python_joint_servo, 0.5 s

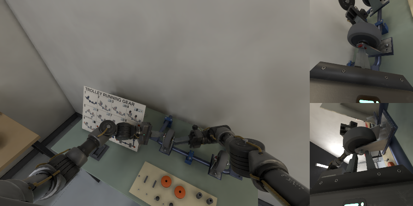R joints 51 4 -104 13 -28 94 111, 504 -46 137, -30 95 -1, 0 -1 -100, 23. L joints 23 19 -32 75 -51 1 134, 534 40 136, 28 -89 -37, -55 17 -82, 0. Torso joints 927. Base. Camera 129 13 817, 68 10 -73, 15 -99 0
right.servo_j([0.892, 0.064, -1.815, 0.230, -0.485, 1.648, 1.932])
right.gripper.move(0.023)
left.servo_j([0.406, 0.337, -0.554, 1.314, -0.897, 0.026, 2.334])
left.gripper.move(0.000)
torso.move(0.927)
base.move(0.000, 0.000, 0.000)

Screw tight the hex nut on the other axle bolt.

right.servo_j([0.909, 0.360, -1.461, 0.888, -0.805, 0.889, 1.367])
left.servo_j([0.405, 0.336, -0.555, 1.318, -0.898, 0.024, 2.335])
